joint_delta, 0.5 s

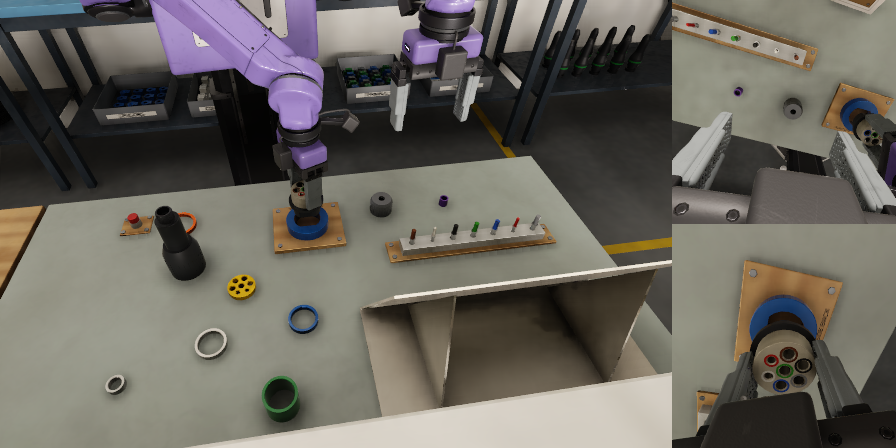R joints 124 -13 41 80 -16 -63 146, 483 63 100, -1 0 -100, -96 -30 1, 53. L joints 152 5 3 88 15 -76 25, 546 256 269, 0 0 -100, 0 -100 0, 94. Torso joints 736. Base. Camera 1044 -5 601, -67 15 -72, 23 97 -2

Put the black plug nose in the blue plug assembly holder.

R494492489501494522503490 B500500500
